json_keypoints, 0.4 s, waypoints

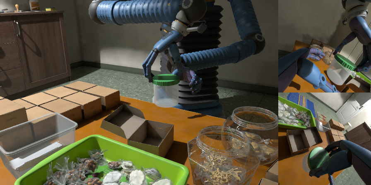R 829 -389 198, 1 9 -100, -11 -99 -9, 86, tips 24 2 146, 18 105 141, 4 102 142, -12 94 138. L 777 -351 142, 69 -67 -25, -72 -68 -16, 116, tips 12 26 139, 23 -114 142, 6 -115 142, -11 -116 137. Camera 1600 -625 434, -93 16 -34, 18 98 -3
{"right": {"points": [827.8, -399.4, 317.5, 834.7, -336.0, 202.8, 823.5, -441.2, 193.2], "thumb": [24.3, 2.3, 146.4], "index": [17.8, 105.3, 141.3], "middle": [4.3, 101.8, 142.0], "ring": [-12.2, 93.9, 138.2]}, "left": {"points": [694.0, -270.1, 172.9, 728.4, -397.2, 131.6, 826.1, -304.6, 153.0], "thumb": [12.3, 26.4, 138.8], "index": [23.4, -114.5, 141.6], "middle": [6.3, -115.2, 142.0], "ring": [-11.1, -115.6, 137.2]}}

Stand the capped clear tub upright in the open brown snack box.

{"right": {"points": [894.1, -425.7, 318.9, 900.1, -369.7, 203.3, 890.5, -460.8, 195.3], "thumb": [23.3, 26.1, 146.4], "index": [18.0, 97.9, 142.3], "middle": [4.7, 90.6, 141.5], "ring": [-11.0, 87.2, 138.1]}, "left": {"points": [627.7, -212.3, 183.8, 662.0, -339.6, 143.0, 759.8, -247.2, 164.3], "thumb": [12.3, 26.6, 139.4], "index": [23.9, -114.6, 141.8], "middle": [5.5, -115.6, 142.1]}}
